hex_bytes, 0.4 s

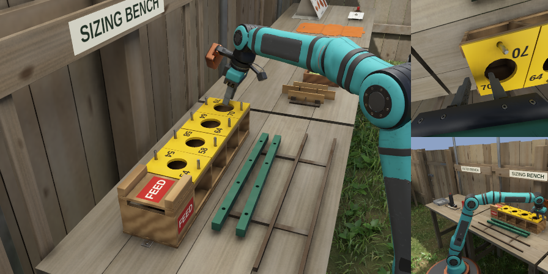R 68 585 1268, -28 95 11, -38 0 -93, 40. Camera 718, -1 50 86, 100 2 0

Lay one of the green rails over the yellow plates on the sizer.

8B298F5997E97FDA3897D
